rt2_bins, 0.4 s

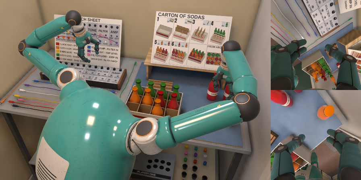R 552 -274 216, 8 -3 -100, -21 -98 1, 57, tips 0 -38 146, 12 37 147, -12 37 147. L 292 352 278, 28 -2 -96, 96 -4 28, 49, tips 0 34 145, 12 -32 147, -12 -33 146. Base. Camera -357 -602 955, 55 54 -63, 69 -72 -2

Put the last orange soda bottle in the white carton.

0 165 94 119 130 128 120 138 128 128 128 128 128 128 128 128 128 128 128 128 128 128 128 155 128 128 128 128 128 128 128 128 128 128 128 128
